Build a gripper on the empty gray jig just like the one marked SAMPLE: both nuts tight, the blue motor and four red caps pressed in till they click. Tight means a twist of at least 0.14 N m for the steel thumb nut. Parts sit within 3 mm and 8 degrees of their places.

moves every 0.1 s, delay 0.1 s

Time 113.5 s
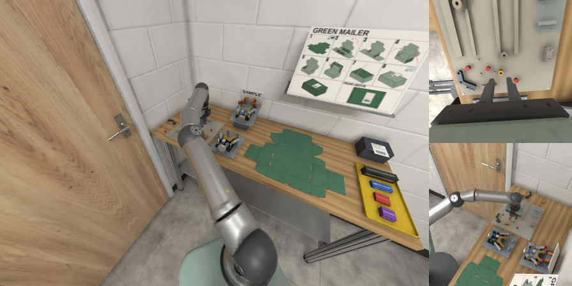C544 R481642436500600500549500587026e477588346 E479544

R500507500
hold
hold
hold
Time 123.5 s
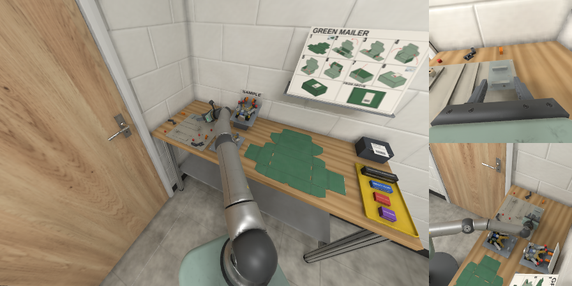C544 R472651476423545544550500587058e511610361 E479544

R500500500500500500490
R500500500500500500490
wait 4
R500492500
R499483501503499498500
R491478507516497490500
R483480514530495481500e473484495
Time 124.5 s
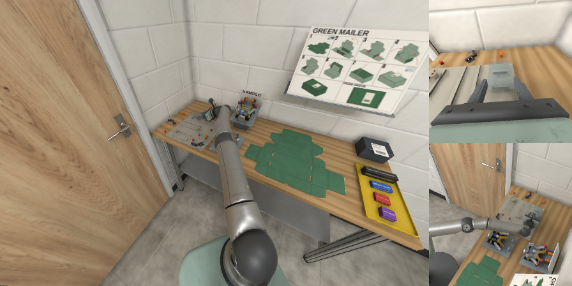C544 R470645478424545547547488587058e508606360 E479544

R477485517538493475500e467490492
R477491519540493472500
R477493520540493469500
R476493519540494467500
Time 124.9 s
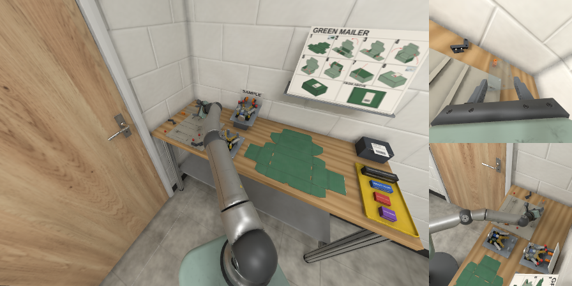C544 R461640486437542565519427565058e496604358 E479544

R476494518538495467500
R479495517533496469500
R485497513524497476500
R490499508515498485500
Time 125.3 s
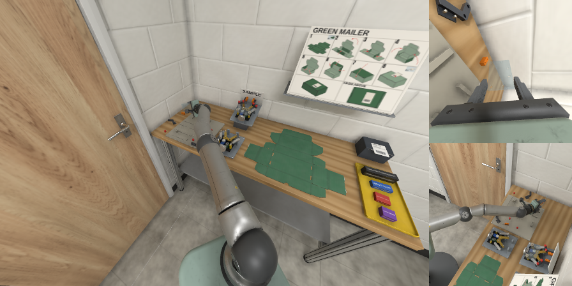C544 R452637493449533580476406524058e491609356 E479544

R495501504507500493500
R499501501502500498500
hold
hold
